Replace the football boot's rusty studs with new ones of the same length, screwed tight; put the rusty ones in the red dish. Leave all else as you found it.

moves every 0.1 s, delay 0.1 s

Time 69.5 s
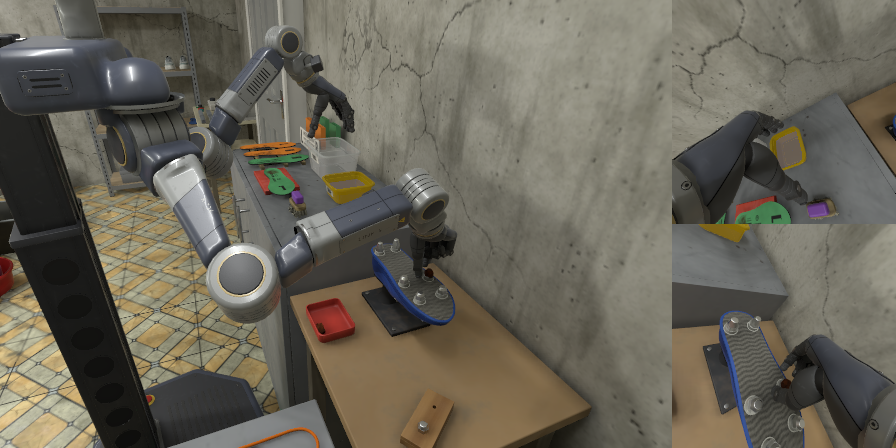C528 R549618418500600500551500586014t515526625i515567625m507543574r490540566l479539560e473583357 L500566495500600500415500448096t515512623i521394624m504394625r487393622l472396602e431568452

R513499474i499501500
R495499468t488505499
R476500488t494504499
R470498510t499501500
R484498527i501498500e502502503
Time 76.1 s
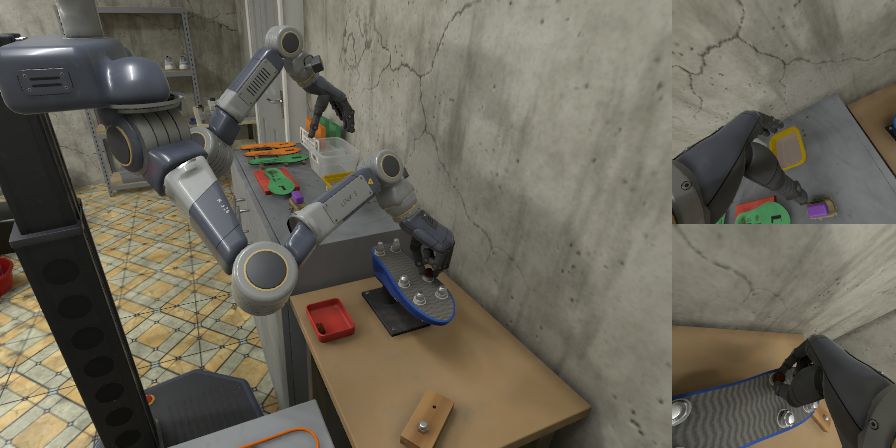C528 R551618414499600499598500479003t515534624i516560625m507544570r490540561l479540555e474588364 L500566495500600500414500448096t515512623i521394624m504394625r487393622l472396602e431568452

R499499501501450500500
R499498500501452500500t503516495m500500497r500501497l500501498
R499498500501453500500
R499499500500454500500m500500497l500501498
R499499500500452500500m500501498r499501499
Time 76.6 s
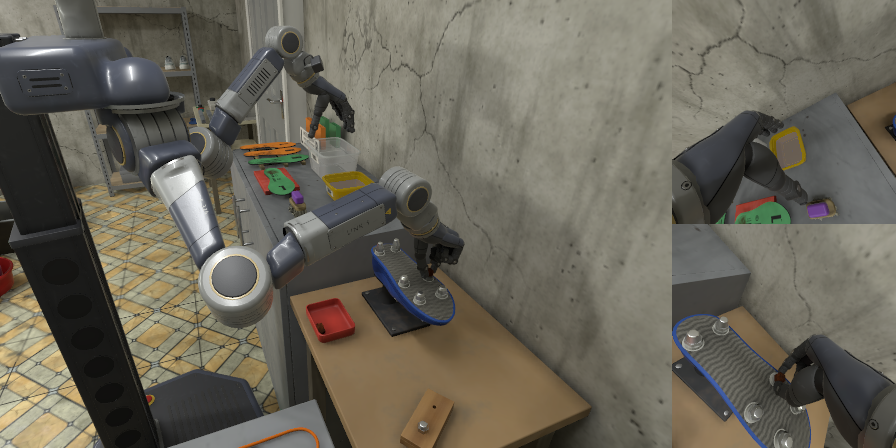C528 R551618414499600499576501566003t514534624i516560625m507544565r491541558l479540552e470583355 L500566495500600500415500448096t515512623i521394624m504394625r487393622l472396602e431568452

R499499500500450500500
R499499500501449500500
R499499501501448500500m500501499r500501499l500501500e537473532
R498499501500449500500
R499499500499451500500
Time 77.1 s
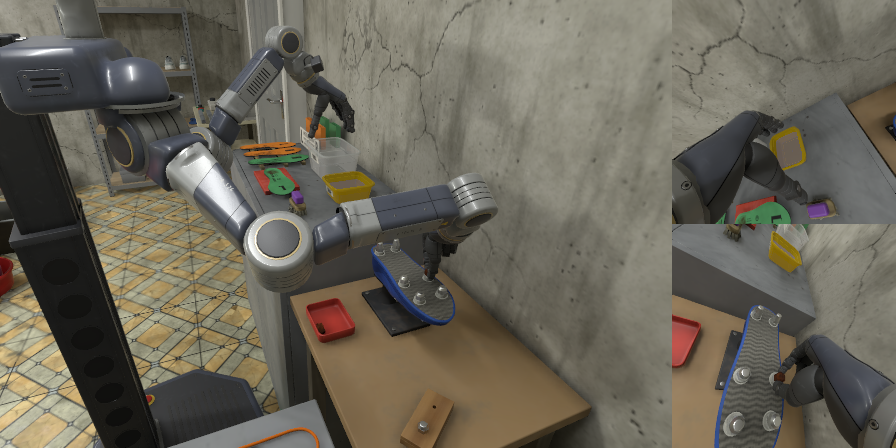C528 R552618414500600500492500600004t515534624i516560625m507545563r490542557l478541551e485574365 L500566495500600500415500448096t515512623i521394624m504394625r487393622l472396602e431568452

R498498501499461500500
R498496501500480500500
R498496500
hold
hold
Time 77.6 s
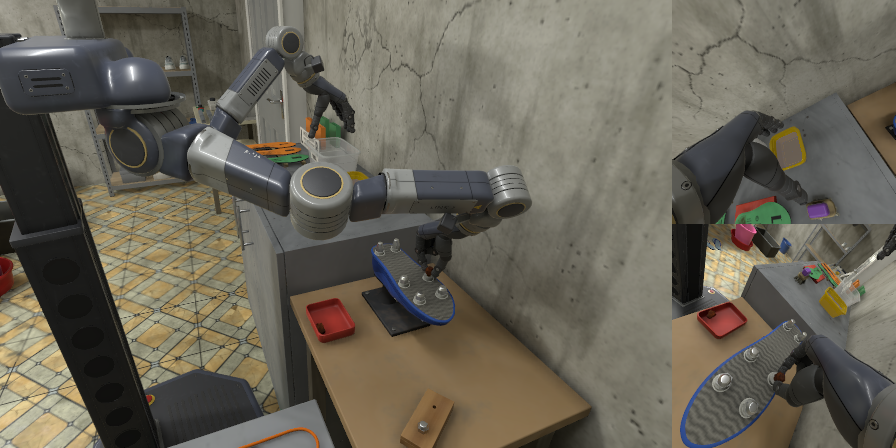C528 R552617414500600501442499581004t515534624i516560625m507546563r490543556l478542551e496564381 L500566495500600500414500448096t515512623i521394624m504394625r487393622l472396602e431568452

hold
hold
R498496500
R497491500
R496479500499502500500
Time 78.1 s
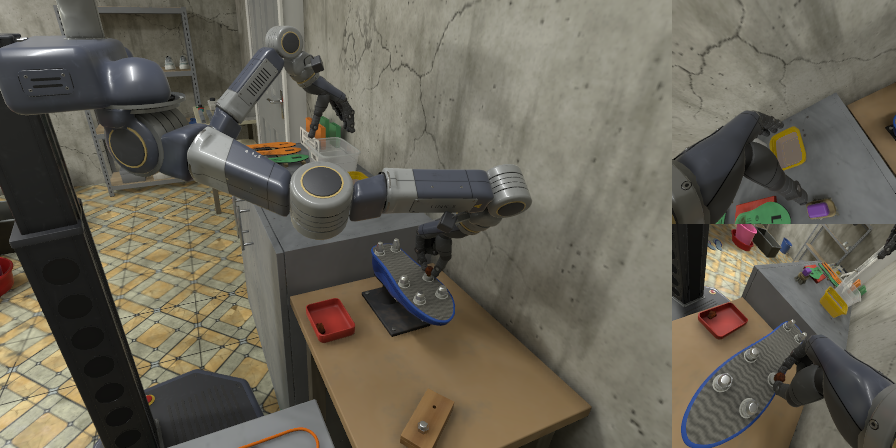C528 R552617414500600500442500581004t515534624i516560625m507546563r490543556l478542551e496564381 L500566495500600500415500448096t515512623i521394624m504394625r487393622l472396602e431568452

R492471500499504500500e496492485
R480476501500506500500
R468486502500507500500t504516494
R461491503501507500500
R454495503501508500500
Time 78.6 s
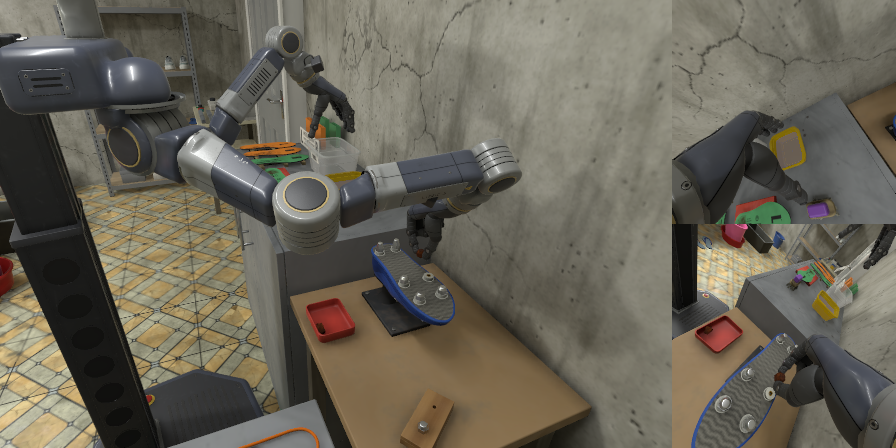C528 R544606414500600499449501586004t515534624i516560625m507546563r490543556l478542551e491565369 L500566495500600500414500448096t515512623i521394624m504394625r487393622l472396602e431568452

R447498504500509500500e465525468
R444499505500507500500e465523473
R444501505e466522479
R446508504501501501500
R453518504
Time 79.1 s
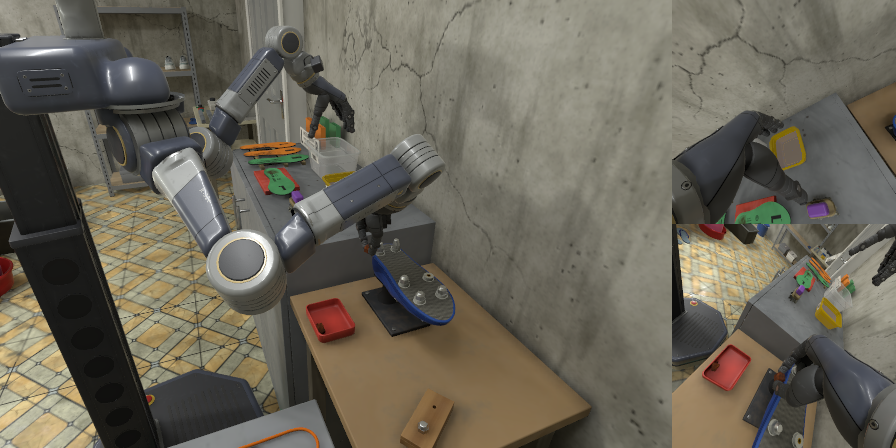C528 R517605416501600499460501592004t516534624i516560625m507546563r490543556l478542551e472579353 L500566495500600500414500448096t515512623i521394624m504394625r487393622l472396602e431568452

R469533503
R484546501e477524503
R494553501e481520505
R498552500
R499545500
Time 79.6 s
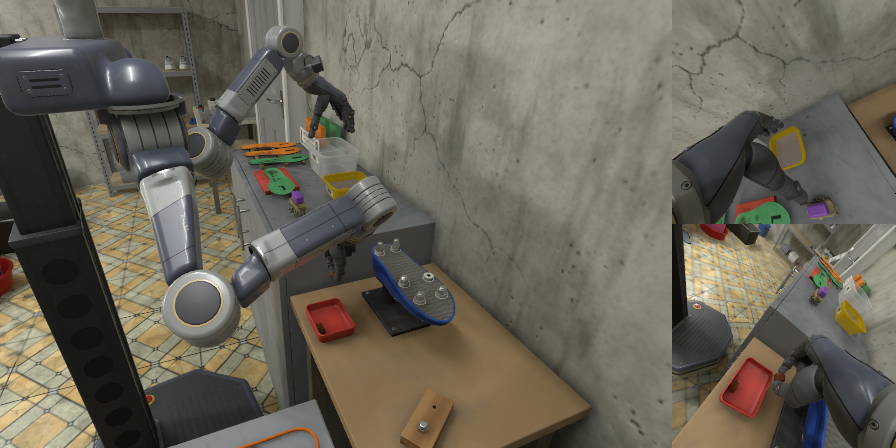C528 R503625417500600500460500592004t516534624i516560625m507546563r490543556l478542551e457593352 L500566495500600500414500448096t515512623i521394624m504394625r487393622l472396602e431568452

R499534500
R498518500
hold
R499499500
hold
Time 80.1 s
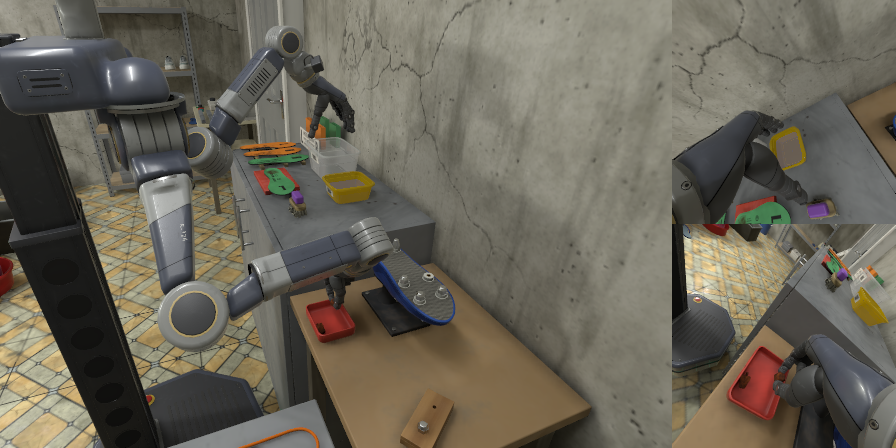C528 R502641417500600500460500592004t516534624i516560625m507546563r490543556l478542551e452598355 L500566495500600500414500448096t515512623i521394624m504394625r487393622l472396602e431568452

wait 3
R499499500
R500499500
hold
R499499500
hold
hold
R498507500
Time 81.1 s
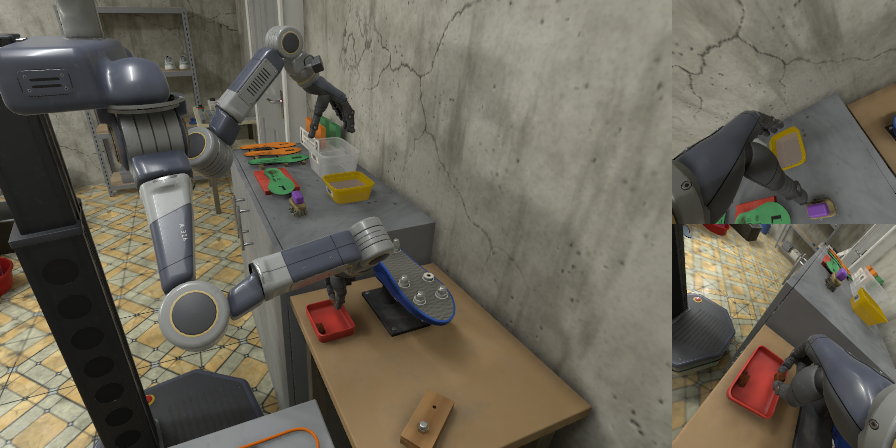C528 R503641417500600500460500592004t516534624i516560625m507546563r490543556l478542551e453598355 L500566495500600500414500448096t515512623i521394624m504394625r487393622l472396602e431568452

R498519501
R498524501
R498522500t503515495e497504503
R499514500t501507498i501493498
Rt500499500i500501500
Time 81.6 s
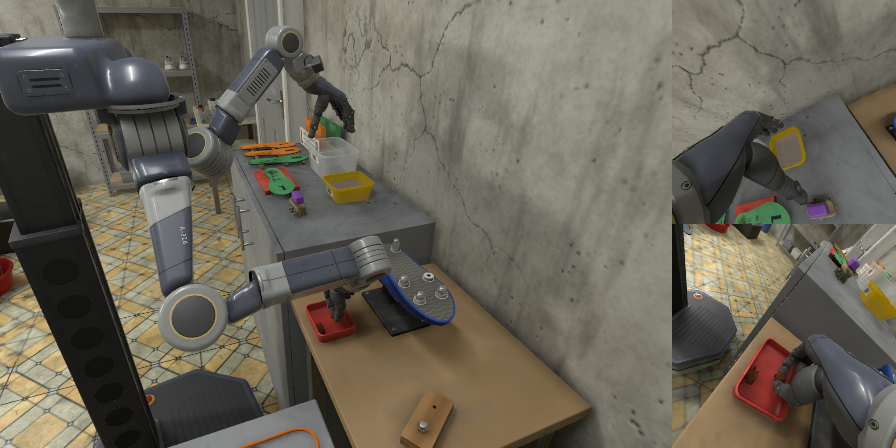C528 R503651417500600500460500592004t516534624i516560625m507546563r490543556l478542551e451600357 L500566495500600500414500448096t515512623i521394624m504394625r487393622l472396602e431568452

Rt500498500i500502500
Rt500498500i500503500
Rt500497500i500503500
Rt500495500i499505500m500499503r500499502l500499502
Rm500498507r500499504l501498503
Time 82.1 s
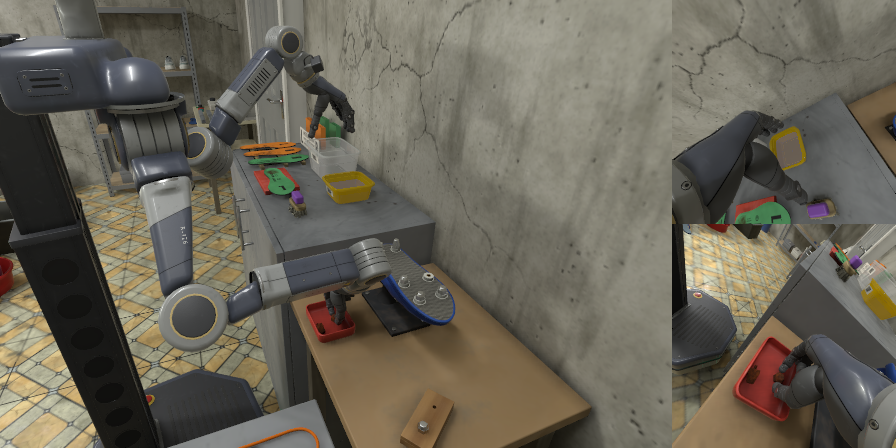C528 R503651417500600500460500592010t515530624i516564625m507546563r490543556l478542551e451601357 L500566495500600500414500448096t515512623i521394624m504394625r487393622l472396602e431568452

Rm500498507r500497505l501498505
Rt500498500m499499507r500499506l500499503
Rm499500505
Rm500500502r500501503l500500502
Rm500500502r500500502
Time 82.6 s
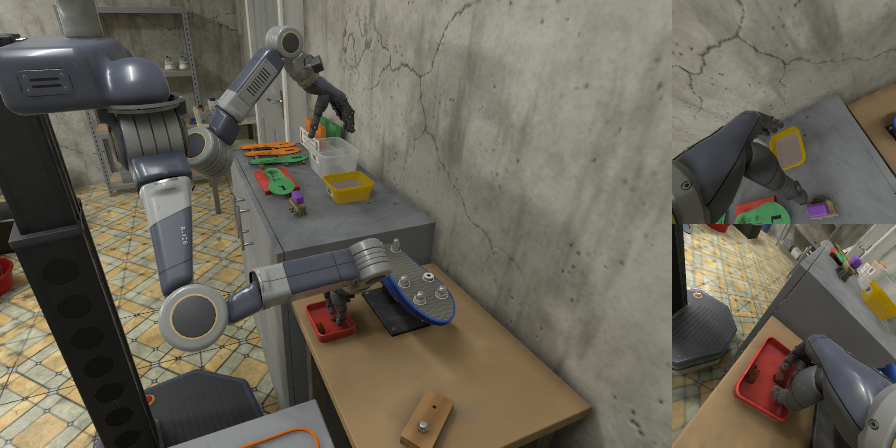C528 R503651417500600500460500592015t515526624i515568625m506543572r490540563l478540556e451601357 L500566495500600500414500448096t515512623i521394624m504394625r487393622l472396602e431568452

Rr500500502
Rl500500502
hold
hold
Rl501500501
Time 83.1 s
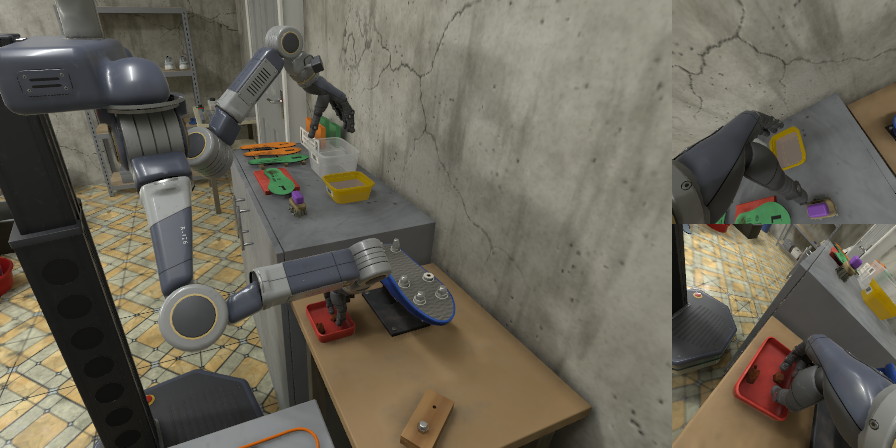C528 R503651417500600500460500592015t515526624i515568625m506543574r490541566l478539559e451601357 L500566495500600500414500448096t515512623i521394624m504394625r487393622l472396602e431568452

R498496500
R498484500
R499475500
R499483501
R498494501
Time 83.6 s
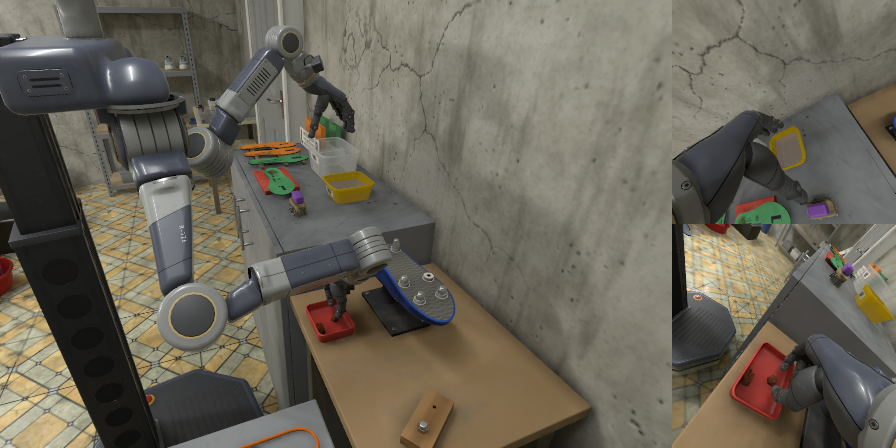C528 R503644417500600500460500592015t515526624i515568625m506543574r490541566l479539559e451599356 L500566495500600500414500448096t515512623i521394624m504394625r487393622l472396602e431568452

hold
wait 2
Rt500495501i499506501
Rt500483503i499519502
Rt500471501i500531500
Rt500468498i500529498
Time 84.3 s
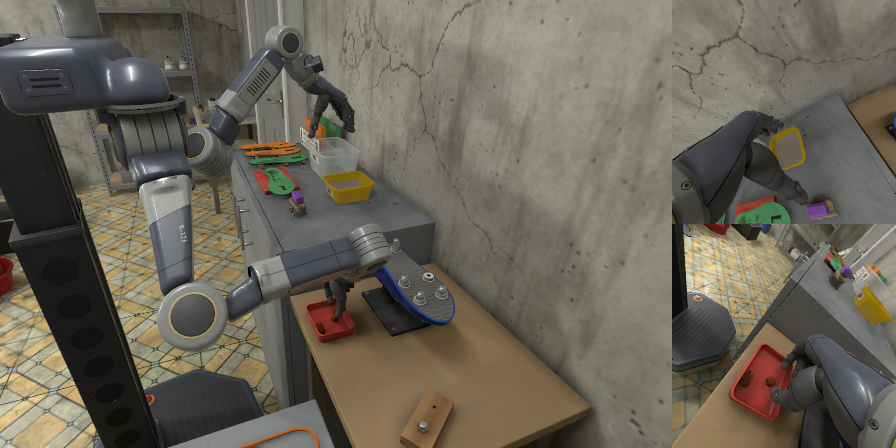C528 R502644417500600500460500592024t515520625i515575627m506543574r490541566l479539559e451599356 L500566495500600500414500448096t515512623i521394624m504394625r487393622l472396602e431568452

Rt500477496i501519496
R499499500500500499500
hold
hold
hold
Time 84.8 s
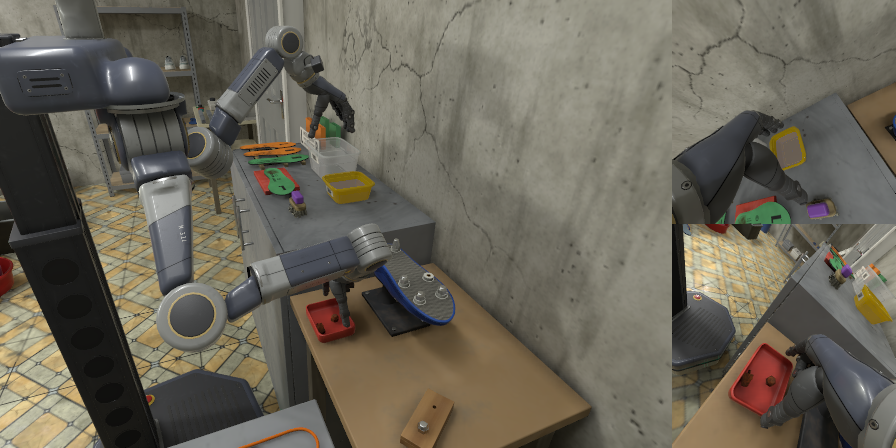C528 R503644417501600500460500592070t515488623i515601625m506543574r490541566l479539559e451599356 L500566495500600500414500448096t515512623i521394624m504394625r487393622l472396602e431568452

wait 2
R505492490t500512501i500494500
R511487478t500516500i499489500
R518490464t500516497i500489500e508484489
R523496455t500513491i500489491e510482488
R525498450t501513484i501488484e512483491
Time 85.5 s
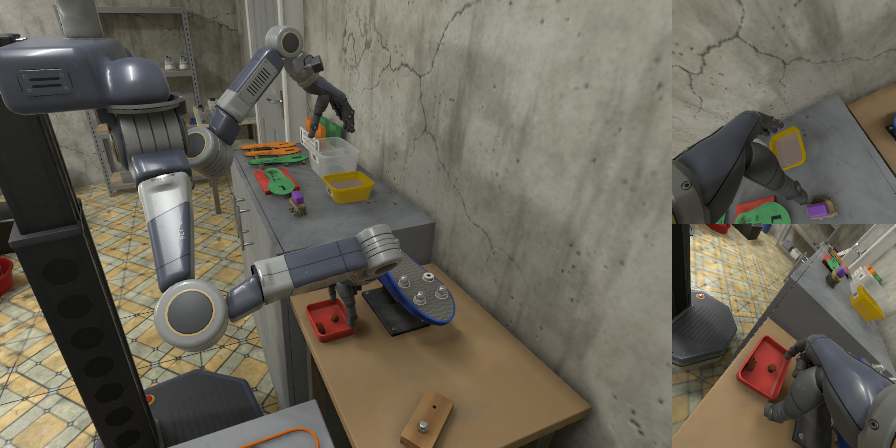C528 R508640408501600500460500592050t515503623i515591625m506543574r490541566l479539559e453595353 L500566495500600500414500448096t515512623i521394624m504394625r487393622l472396602e431568452

R525499450t501510486i501489483e515483493
R526499451499501500500t501511491i501491490e517481495
R525499452499505500500t501511497i501490497e517482497
R523498456499518500500t500503499i500498499e505489496
R520499460499532500500t500503499i501496499m500500499r500500499l500500499e493497493
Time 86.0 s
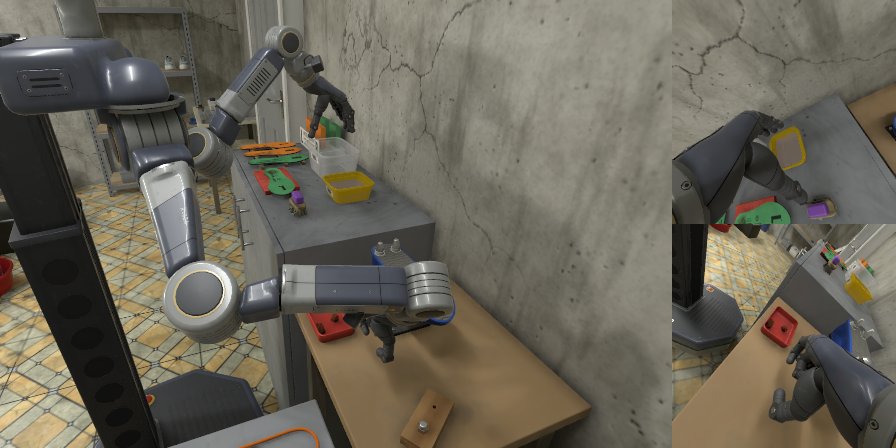C528 R522640381500600500463500593023t517520607i516574608m506543574r490541566l479539559e460586349 L500566495500600500415500448096t515512623i521394624m504394625r487393622l472396602e431568452

R519499461500539499500i501497500m500500501r500499500l500499500e486501492
R519499461500540499500t500501500
R519499462499540500500t500503500r500500501l500500501
R519501464499538500500t500502500i500498499m500501500
R515508471500529499500t500506499i500494498m500500497r500501498l500501498
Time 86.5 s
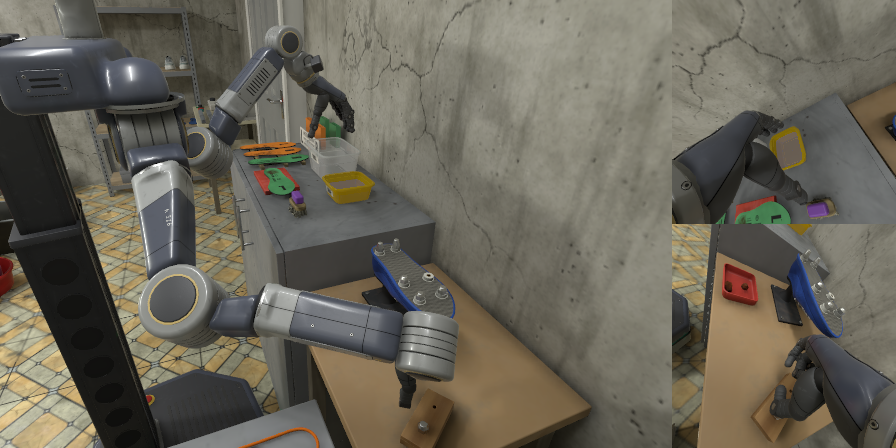C528 R534640359499600500531500595018t517523606i518569608m506543575r490540566l479539559e455586346 L500566495500600500414500448096t515512623i521394624m504394625r487393622l472396602e431568452

R510514480500518499500t500499500i499499500m500501500r499500500l501500500
R504510490499508500500t500503499i500497499m500500499r500500499l500500499
R500503498t500499501i499503501m500500502r500500501l500500501
Rm500500501
hold
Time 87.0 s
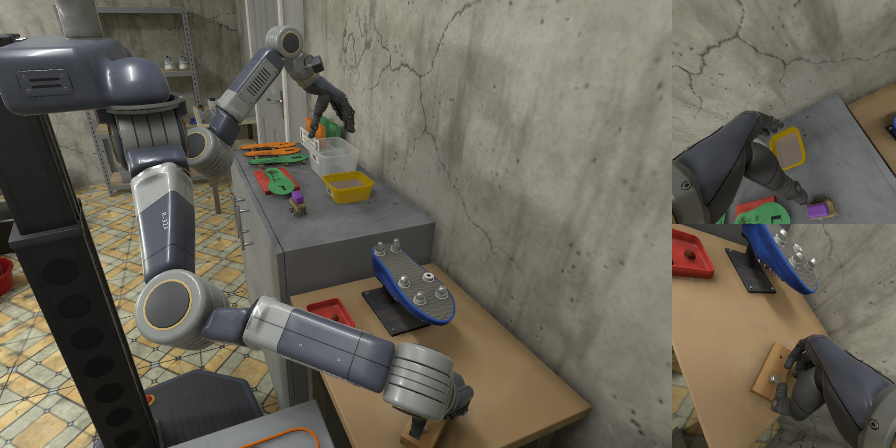C528 R539645349499600500558501582013t517527606i518566607m506544573r490540565l479539559e454587347 L500566495500600500414500448096t515512623i521394624m504394625r487393622l472396602e431568452

Ri500501500
R499499500
hold
hold
R499505501501500499500
R499512500502500498500
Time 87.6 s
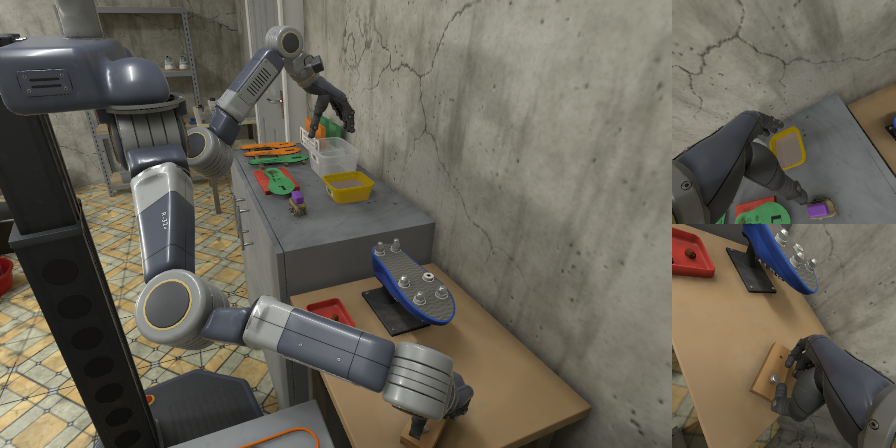C528 R539645349500600500558500582015t517526607i517568607m506544574r490540566l478539559e454587347 L500566495500600500414500448096t515512623i521394624m504394625r487393622l472396602e431568452

R499515500502500498500
R499514500e503501503
R498511501
R498507500
R499503501
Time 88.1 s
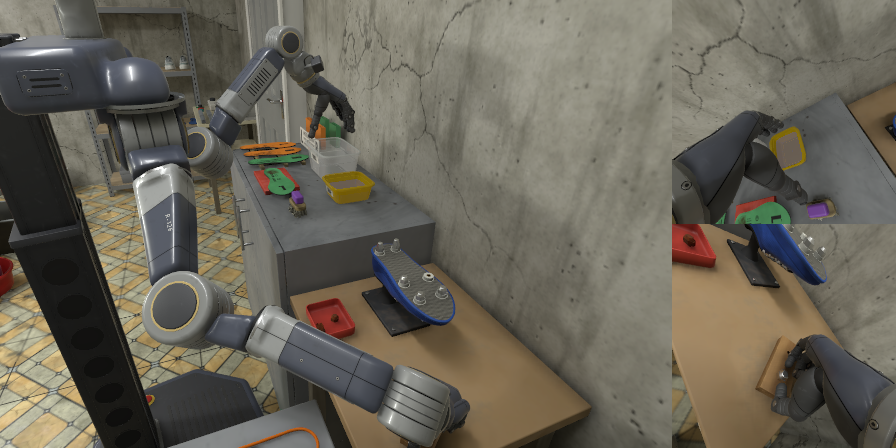C528 R539652349501600502558498582015t517526607i517568607m506544574r490540566l478539559e454589348 L500566495500600500414500448096t515512623i521394624m504394625r487393622l472396602e431568452

hold
hold
Rt501504500i500496501
Rt501505500
Ri501495500
Ri501494500
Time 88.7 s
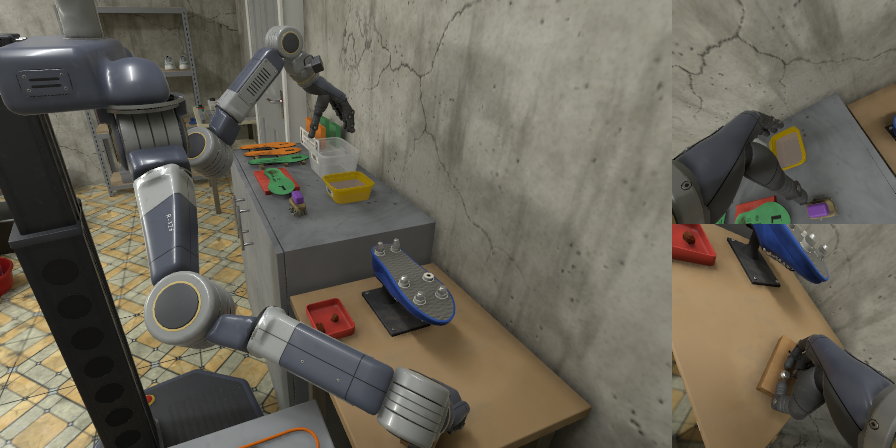C528 R539653349501600502558498582010t517530607i517565608m506544574r490540566l478539559e455589349 L500566495500600500414500448096t515512623i521394624m504394625r487393622l472396602e431568452

Ri501494500
Rt500501500i500495500
Ri500499499
Rt500501498i500498498m500500499
Rt500503497i501496497m500500497r500500497l501500498
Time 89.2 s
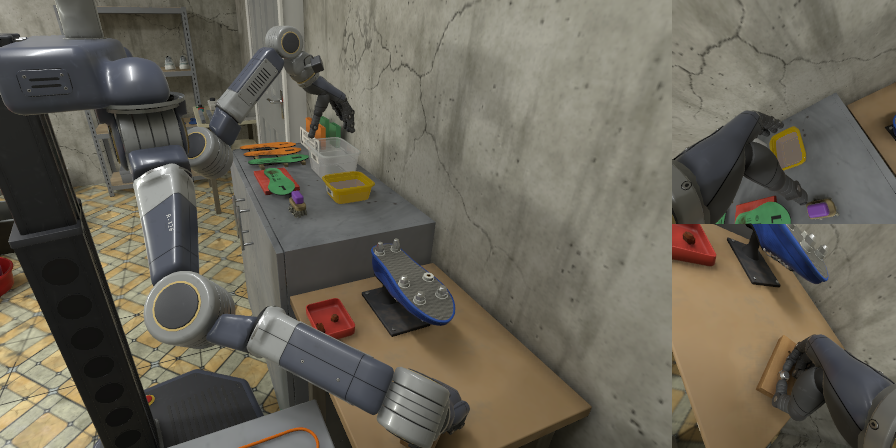C528 R539653349501600502558498582006t517531607i518560608m506544574r490540566l478539559e455589349 L500566495500600500414500448096t515512623i521394624m504394625r487393622l472396602e431568452

Rt500505497i501494497
Rm500500497r500500497l501500497
Ri501493497m500500497r500500497l501500497
Rm500500497r500500497
Rm500500497r500500497l500500498
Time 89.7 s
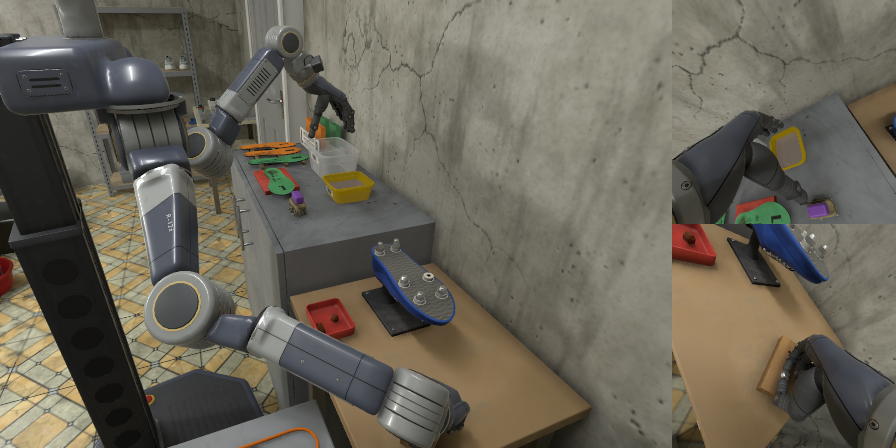C528 R539653349501600502558498582005t518533606i518560608m506544570r490540562l479539556e455589349 L500566495500600500414500448096t515512623i521394624m504394625r487393622l472396602e431568452

Rm500500497r500500497l500500498
hold
R498495500m500500497r500501497l500501498
R498489500
R499479500m500500497l500501498
R499468501
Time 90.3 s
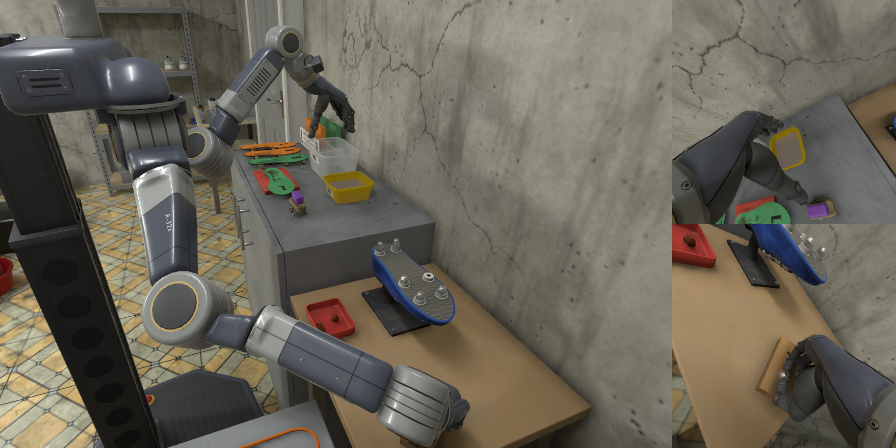C528 R539651349501600502558498582005t518533606i518560608m506544565r490541558l479540553e454589348 L500566495500600500414500448096t515512623i521394624m504394625r487393622l472396602e431568452

R498456501m500501498r499501499l500501499
R498446500e496482486
R498443500e498478486
R499444503r500502499e502479489
R501448512e504481492
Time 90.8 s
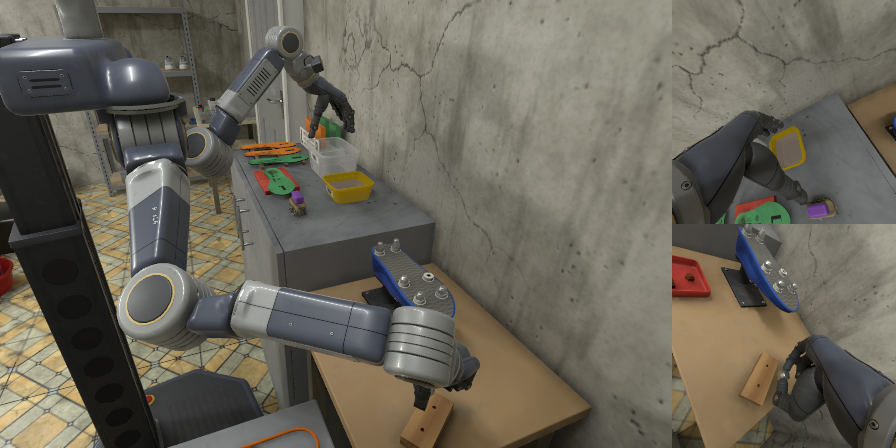C528 R539627349502600502558498582005t518533606i518560608m506545563r490542556l478541551e451582342 L500566495500600500414500448096t515512623i521394624m504394625r487393622l472396602e431568452

R503456524
R506473540
R508489552
R509497556e512505508
R510499556e514502508
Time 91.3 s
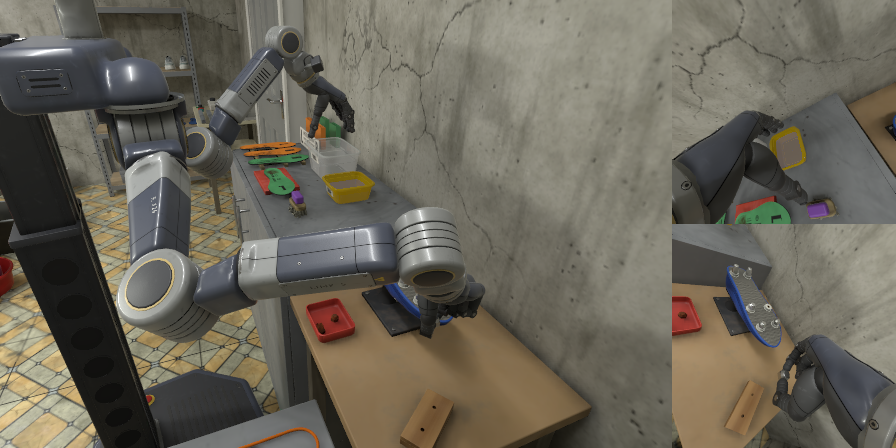C528 R542608365501600502558498582005t518533606i518560608m506545563r490543556l478542551e455577341 L500566495500600500415500448096t515512623i521394624m504394625r487393622l472396602e431568452

R509499555500505499500
R509500554500512500500
R508500553500523500500
R508500552500533500500e514520521
R508503549500538500500e518527531
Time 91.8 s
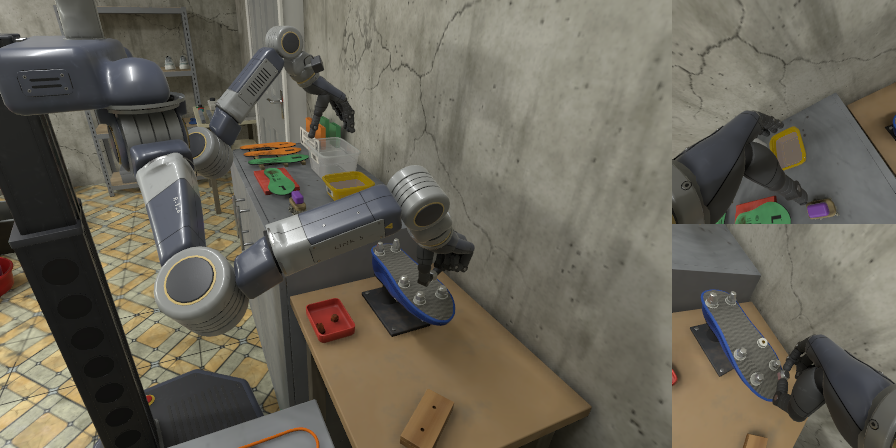C528 R548609395501600501572499569005t518533606i518560608m506545563r490543556l478542551e462579346 L500566495500600500414500448096t515512623i521394624m504394625r487393622l472396602e431568452

R508510545500539501500
R505519530500534500500
R501524512500526500500
R499516501500515500500
R499506498
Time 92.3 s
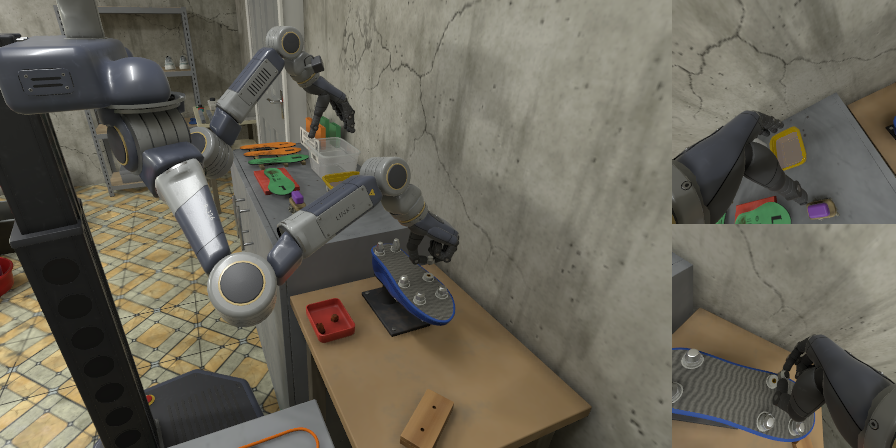C528 R552616414500600500599500514005t518533606i518560608m506545563r490543556l478542551e469590360 L500567495500600500415500448096t515512623i521394624m504394625r487393622l472396602e431568452

hold
hold
hold
R498501500
R498504499
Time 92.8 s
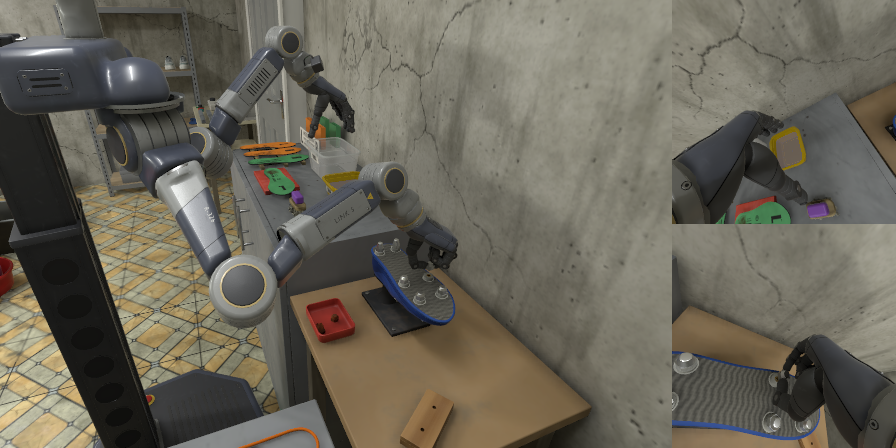C528 R552618414500600500600500510005t518533606i518560608m506545563r490543556l478542551e469591361 L500566495500600500414500448096t515512623i521394624m504394625r487393622l472396602e431568452

R498505499
R499505499
R499506500
R498505500500503500500
R498502500500519500500
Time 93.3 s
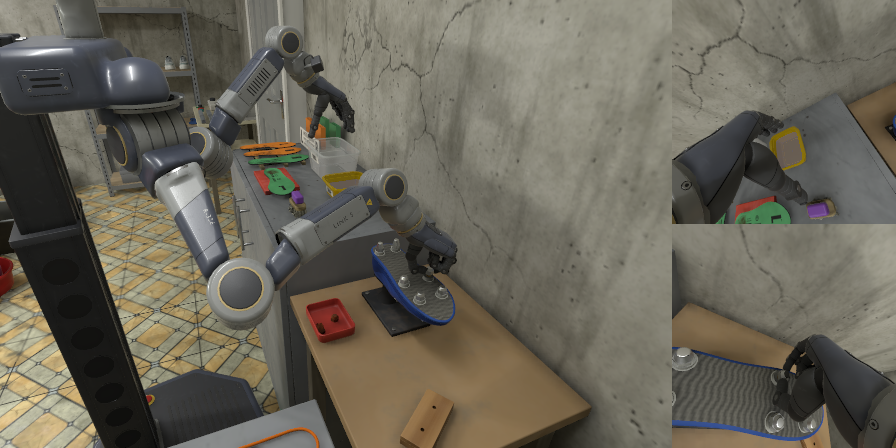C528 R552621413500600500600500510005t518533606i518560608m506545563r490543556l478542551e468593361 L500566495500600500414500448096t515512623i521394624m504394625r487393622l472396602e431568452

R497501500500535500500e514503518
R497500500500542500500
R498500500500544500500
R498500500500545500500e525496532
R497500500500542500500
